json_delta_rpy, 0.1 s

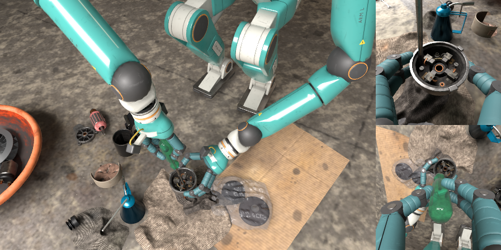R 543 63 266, -9 18 -98, 8 -98 -19, 13, tips 0 -15 145, 12 12 145, -12 18 146. L 508 75 81, 72 -48 -50, -57 -82 -2, 72, tips 0 46 145, 12 -43 146, -12 -43 146. Camera 828 325 846, -51 -36 -78, -54 84 -4

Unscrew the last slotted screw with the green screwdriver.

{"right": {"position": {"x": -0.7, "y": 0.3, "z": -0.2}, "rotation": {"roll": 0.0, "pitch": 0.0, "yaw": -0.4}, "grip": 0.00}, "left": {"grip": 0.46}}
